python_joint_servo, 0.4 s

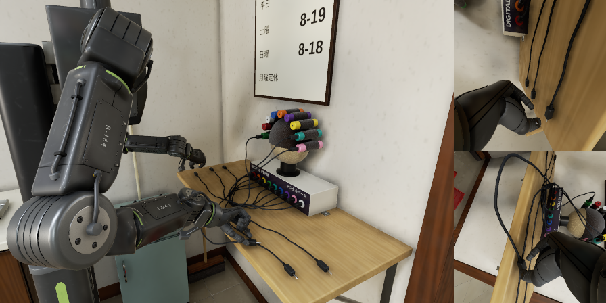R joints -29 34 -30 117 -49 -40 16, 347 -203 22, 53 -54 -66, 72 70 0, 10, tips 13 24 104, 13 55 105, 5 37 62, -8 34 56, -18 33 50. L joints -15 32 -25 116 -33 -72 23, 398 324 44, 8 68 -73, -99 11 0, 10, tips 13 -24 104, 13 -55 105, 6 -36 62, -8 -34 56, -17 -33 50. Torso joints 881. Base. Camera 43 -704 444, 43 86 -29, 89 -45 -2
right.servo_j([-0.503, 0.601, -0.531, 2.044, -0.854, -0.704, 0.271])
right.gripper.move(0.010)
right.move_thumb(0.013, 0.024, 0.104)
right.move_index(0.013, 0.055, 0.105)
right.move_middle(0.005, 0.037, 0.062)
right.move_ring(-0.008, 0.034, 0.056)
right.move_little(-0.018, 0.033, 0.050)
left.servo_j([-0.260, 0.559, -0.436, 2.026, -0.584, -1.255, 0.398])
left.gripper.move(0.010)
left.move_thumb(0.013, -0.024, 0.104)
left.move_index(0.013, -0.055, 0.105)
left.move_middle(0.006, -0.036, 0.062)
left.move_ring(-0.008, -0.034, 0.056)
left.move_little(-0.017, -0.033, 0.050)
torso.move(0.881)
base.move(0.000, 0.000, 0.000)

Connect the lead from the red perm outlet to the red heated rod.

right.servo_j([-0.500, 0.586, -0.529, 2.013, -0.876, -0.683, 0.291])
right.gripper.move(0.009)
right.move_thumb(0.014, 0.024, 0.104)
right.move_index(0.013, 0.056, 0.105)
left.gripper.move(0.009)
left.move_thumb(0.012, -0.024, 0.104)
left.move_middle(0.005, -0.037, 0.062)
left.move_ring(-0.008, -0.034, 0.055)
